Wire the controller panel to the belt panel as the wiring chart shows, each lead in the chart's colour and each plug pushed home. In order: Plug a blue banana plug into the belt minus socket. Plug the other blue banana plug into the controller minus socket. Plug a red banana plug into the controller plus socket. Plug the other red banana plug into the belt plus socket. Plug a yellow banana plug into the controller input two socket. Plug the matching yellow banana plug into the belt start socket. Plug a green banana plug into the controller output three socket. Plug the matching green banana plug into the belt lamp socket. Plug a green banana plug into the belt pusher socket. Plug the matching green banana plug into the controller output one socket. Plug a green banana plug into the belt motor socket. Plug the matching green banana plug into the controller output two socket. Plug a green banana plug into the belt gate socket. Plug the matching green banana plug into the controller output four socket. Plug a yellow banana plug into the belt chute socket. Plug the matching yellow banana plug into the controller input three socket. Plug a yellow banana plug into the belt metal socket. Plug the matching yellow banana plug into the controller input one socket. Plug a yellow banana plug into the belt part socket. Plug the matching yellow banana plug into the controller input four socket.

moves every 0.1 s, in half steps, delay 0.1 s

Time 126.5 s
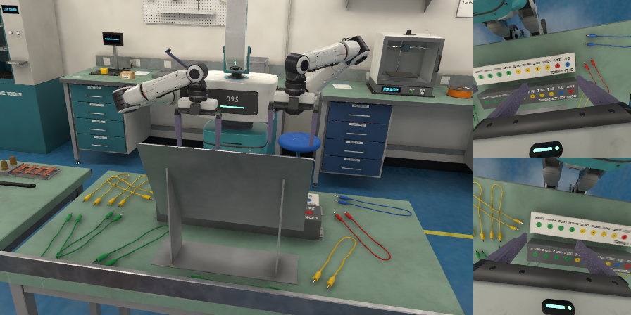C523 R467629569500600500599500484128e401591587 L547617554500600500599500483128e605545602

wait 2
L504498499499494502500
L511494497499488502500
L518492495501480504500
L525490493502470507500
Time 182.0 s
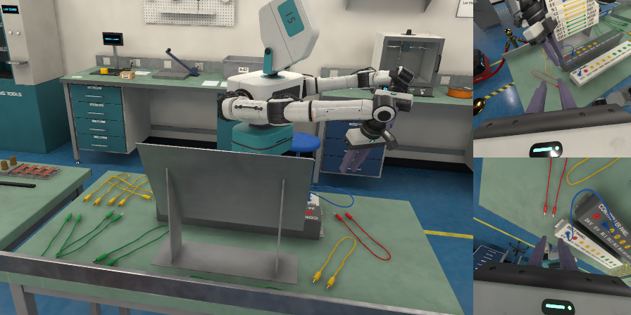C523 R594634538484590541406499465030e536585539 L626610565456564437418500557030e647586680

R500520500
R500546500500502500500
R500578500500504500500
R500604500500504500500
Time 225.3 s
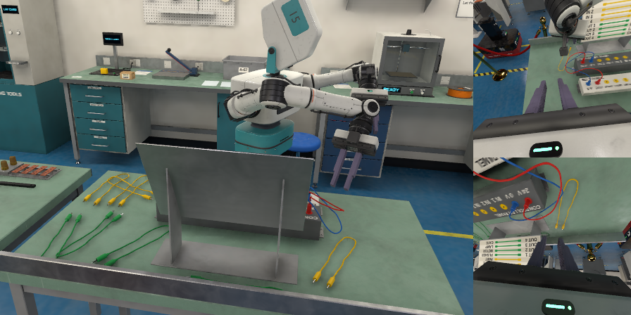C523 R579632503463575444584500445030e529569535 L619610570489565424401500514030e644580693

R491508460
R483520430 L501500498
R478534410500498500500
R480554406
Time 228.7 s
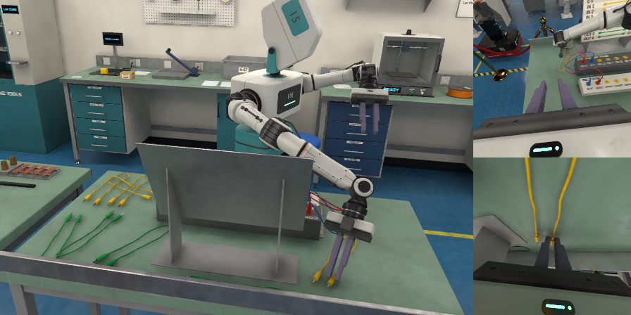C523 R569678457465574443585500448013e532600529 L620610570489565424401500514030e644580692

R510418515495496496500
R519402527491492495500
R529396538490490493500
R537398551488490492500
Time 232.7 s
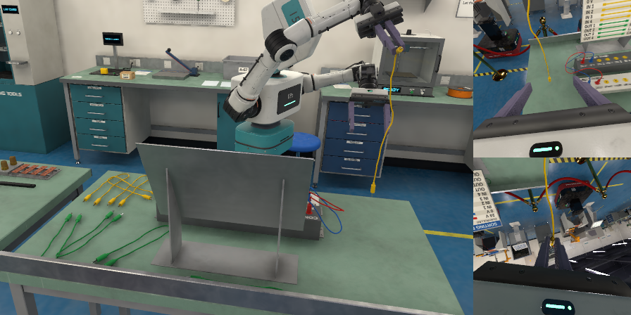C523 R610533518514545412591459494013e535538567 L619610570489565424401500514109e644581693

hold
hold
hold
hold
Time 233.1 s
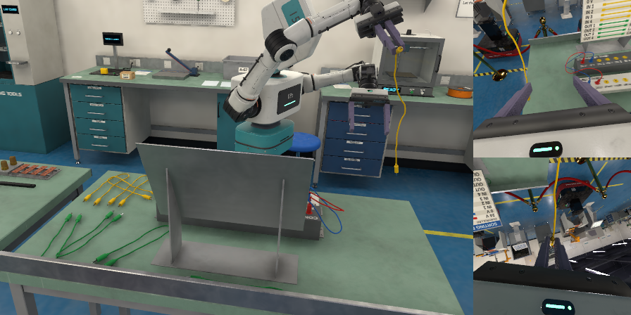C523 R610533518514545412591459494013e535538567 L619610570489565424401500514109e644581693

hold
hold
hold
hold
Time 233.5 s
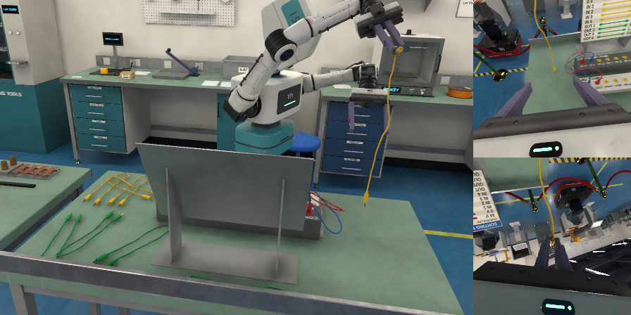C523 R610533518514545412591459494013e535538567 L619610570489565424401500514109e644581693

hold
hold
hold
hold
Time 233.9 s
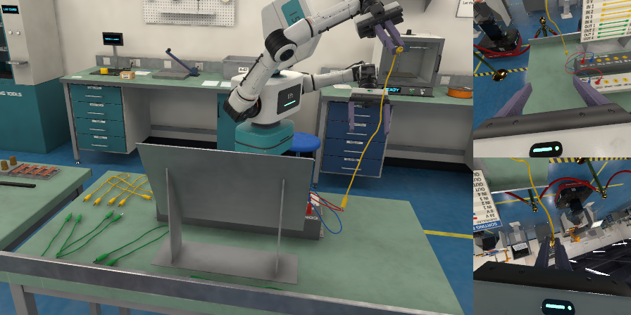C523 R610533518514545412591459494013e535538567 L619610570489565424401500514109e644581693

hold
hold
hold
hold
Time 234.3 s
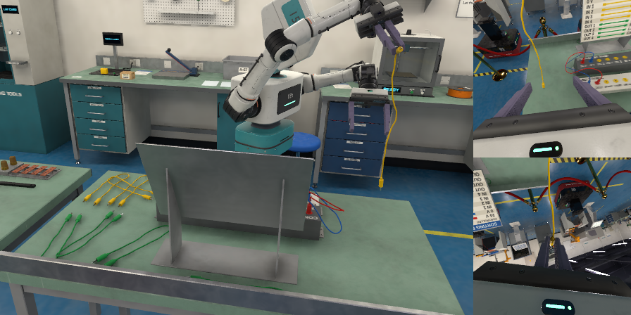C523 R610533518514545412591459494013e535538567 L619610570489565424401500514109e644581693

hold
hold
hold
hold
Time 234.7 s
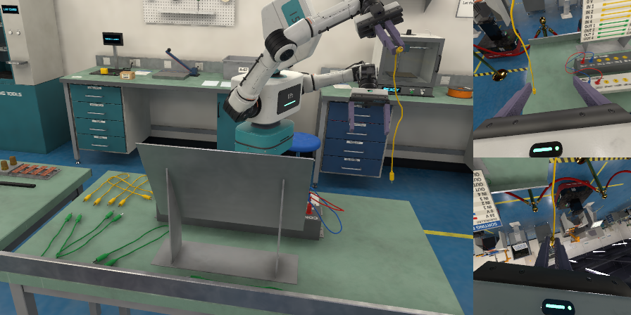C523 R610533518514545412591459494013e535538567 L619610570489565424401500514109e644581693

hold
hold
hold
hold
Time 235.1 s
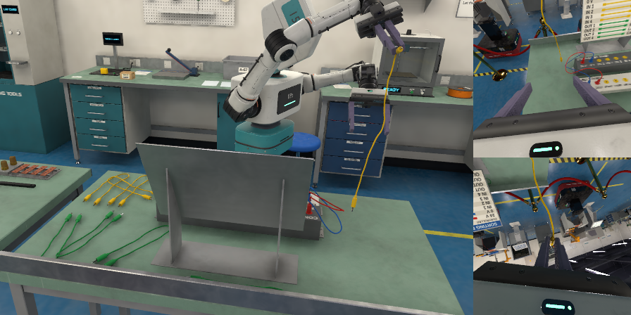C523 R610533518514545412591459494013e535538567 L619610570489565424401500514109e644581693

hold
hold
hold
hold
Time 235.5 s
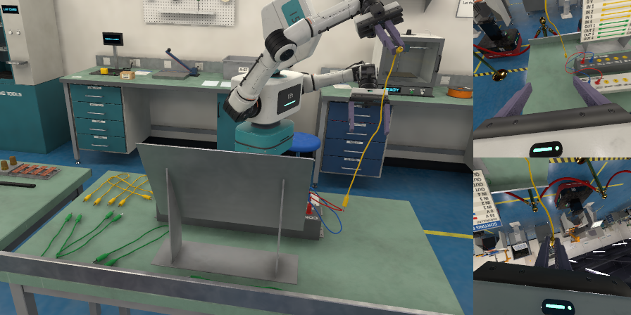C523 R610533518514545412591459494013e535538567 L619610570489565424401500514109e644581693

hold
hold
hold
hold
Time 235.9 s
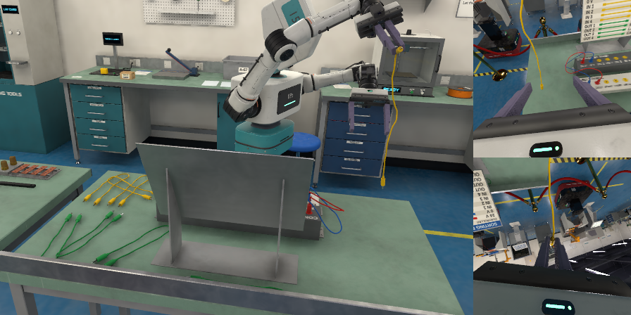C523 R610533518514545412591459494013e535538567 L619610570489565424401500514109e644581693

hold
hold
hold
hold
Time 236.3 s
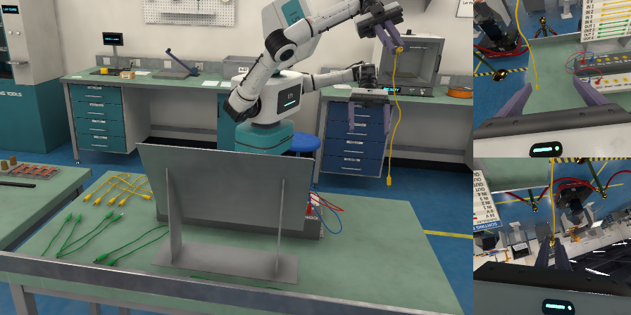C523 R610533518514545412591459494013e535538567 L619610570489565424401500514109e644581693

hold
hold
hold
hold
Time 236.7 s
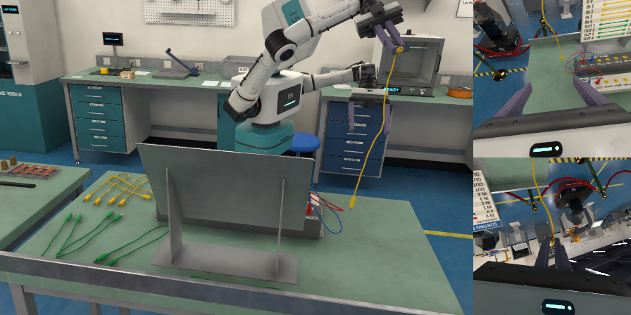C523 R610533518514545412591459494013e535538567 L619610570489565424401500514109e644581693

hold
hold
hold
hold
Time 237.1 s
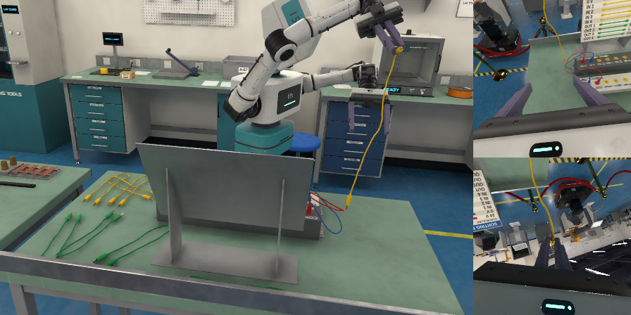C523 R610533518514545412591459494013e535538567 L619610570489565424401500514109e644581693

hold
hold
hold
hold
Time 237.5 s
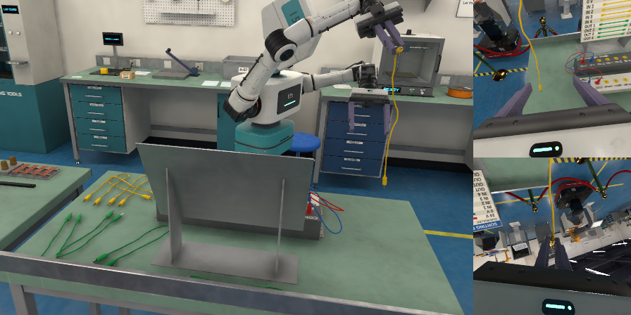C523 R610533518514545412591459494013e535538567 L619610570489565424401500514109e644581693

hold
hold
hold
hold
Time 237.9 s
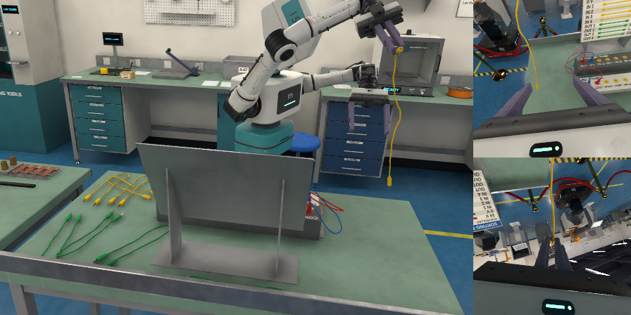C523 R610533518514545412591459494013e535538567 L619610570489565424401500514109e644581693

hold
hold
hold
hold
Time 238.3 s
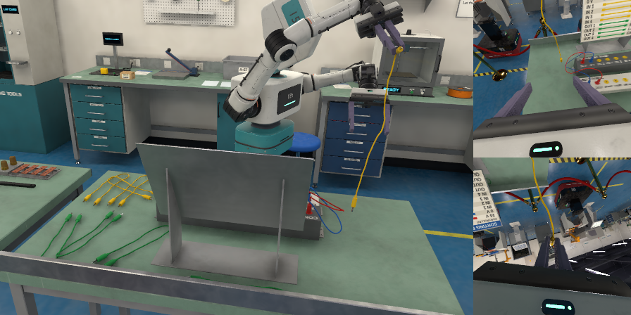C523 R610533518514545412591459494013e535538567 L619610570489565424401500514109e644581693

hold
hold
hold
hold
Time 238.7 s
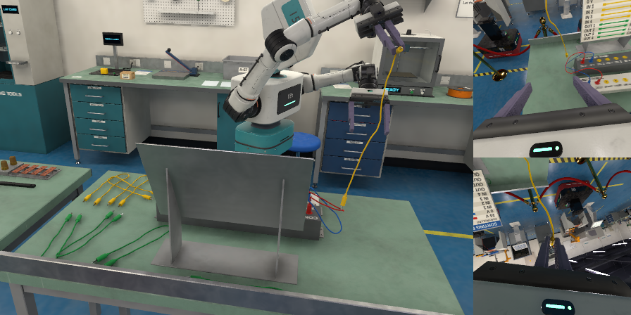C523 R610533518514545412591459494013e535538567 L619610570489565424401500514109e644581693

hold
hold
hold
hold
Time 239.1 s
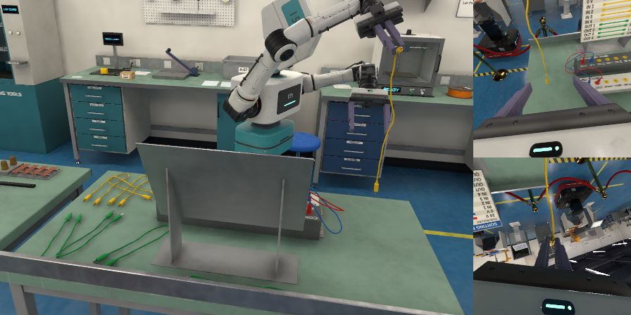C523 R610533518514545412591459494013e535538567 L619610570489565424401500514109e644581693

hold
hold
hold
hold
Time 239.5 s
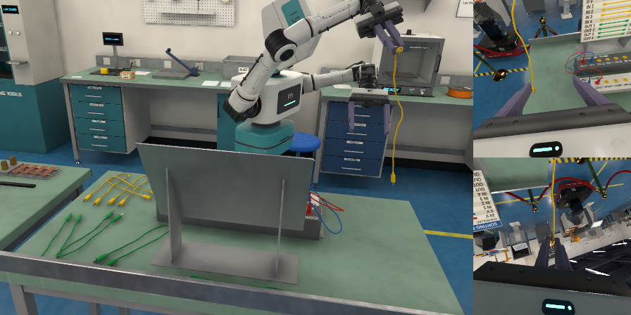C523 R610533518514545412591459494013e535538567 L619610570489565424401500514109e644581693

hold
hold
hold
L491490487498490499500
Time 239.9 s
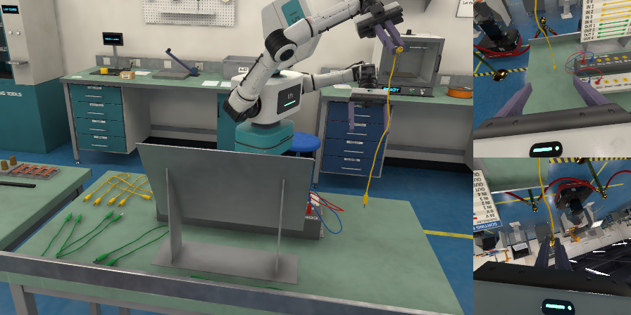C523 R610533518514545412591459494013e535538567 L619610570489565424401500514109e644581693

L481480472498480499500
L465466448501468498500
L456456429502458499500
L462456418500458500500
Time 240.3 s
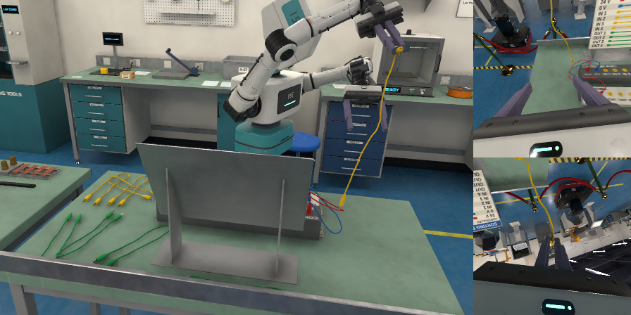C523 R610533518514545412591459494013e535538567 L613603559506565424400500492109e637569679

L476466412498466499500
L498480406498480499500
L514492402498492499500
L522498402
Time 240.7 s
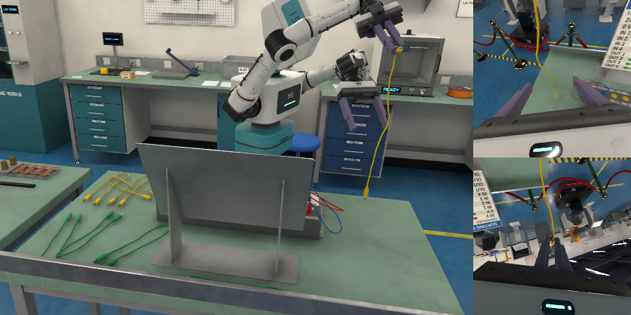C523 R610533518514545412591459494013e535538567 L611598542519565426403500475109e627564663

L519500408498500499460
L504502428498500499460
L489506451498500499460
L477508470498500499460
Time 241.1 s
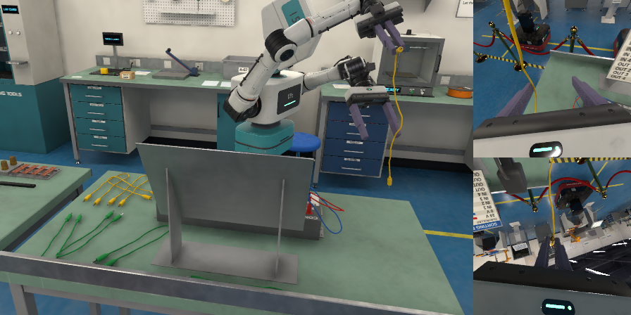C523 R610533518514545412591459493013e535538567 L613599524519565426403500474092e616569647

L469510485498500499460
L467512490498502499460
L467516492498502499463
L474528495500500500500
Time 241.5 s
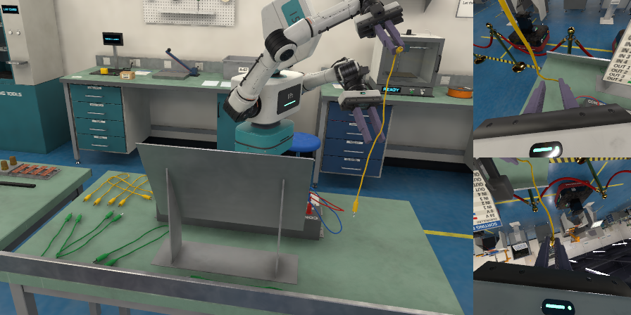C523 R610533518514545412591459494013e535538567 L607601521519564426403500475024e612570643

L484538499
L491548502
L497554503
L499558504
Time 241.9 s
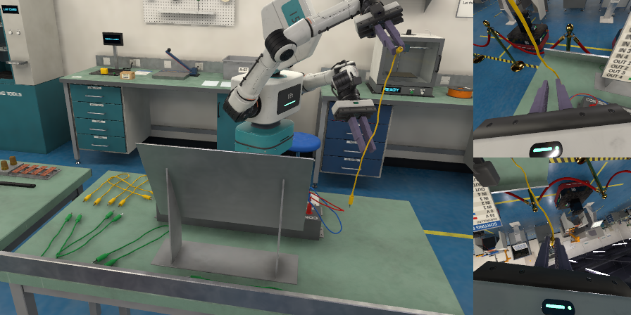C523 R610533518514545412591459494013e535538567 L603610521519564426403500475020e612572642

L499558504
L499558504e507514498
L499558504
L497556503
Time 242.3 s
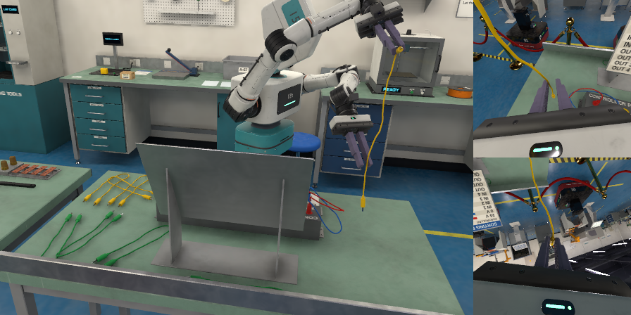C523 R610533518514545412591459494013e535538567 L603624521519564426403500475020e615577642

L498558506500500500519
L501552504
L507546506
L516532509
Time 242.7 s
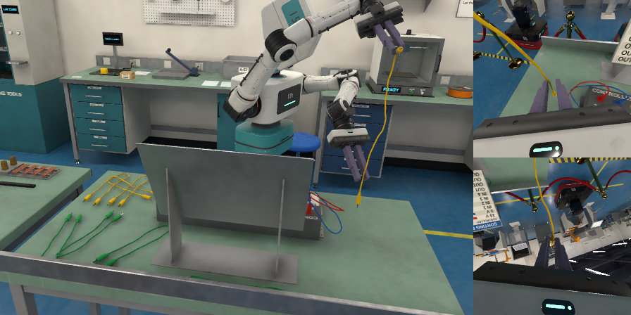C523 R610533518514545412591459494013e535538567 L603635522519564426403500475020e616581642

L524522511
L530512513
L530506513
L526504512
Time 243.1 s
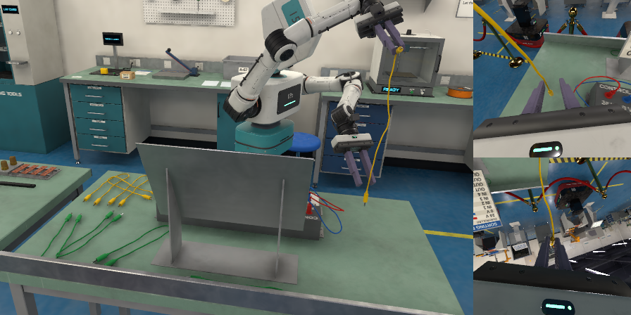C523 R610533518514545412591459494013e535538567 L608639525520564426403500475039e620583644

L522504511
L521502508
L517502507
L511502505
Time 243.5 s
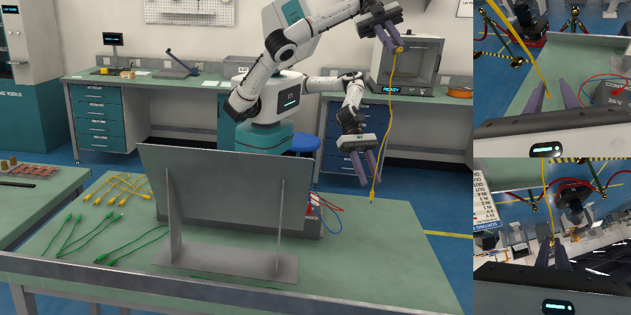C523 R610533518514545412591459494013e535538567 L614640527519564426403500475039e623584647

L507502504
hold
L502500501
hold
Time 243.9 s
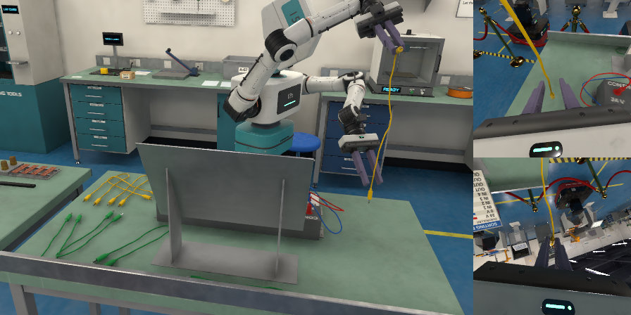C523 R610533518514545412591459494013e535538567 L614640528519564426403500475039e624584648

hold
hold
hold
hold
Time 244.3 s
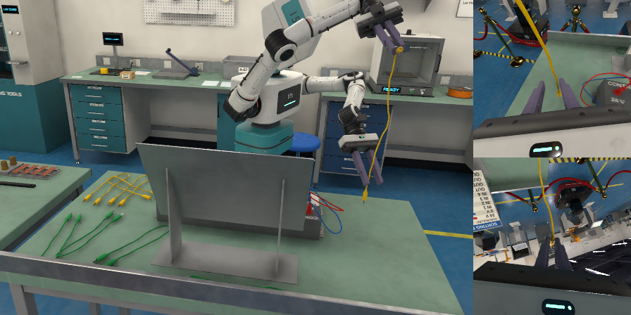C523 R610533518514545412591459494013e535538567 L615640528519564426403500475039e624584648

hold
hold
hold
hold
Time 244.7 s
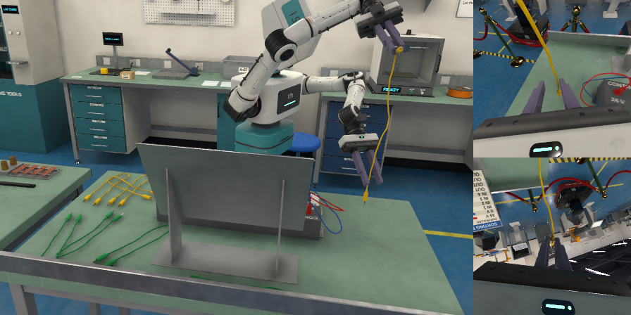C523 R610533518514545412591459494012e535538567 L615640528519564426403500475039e624584648

hold
hold
hold
hold
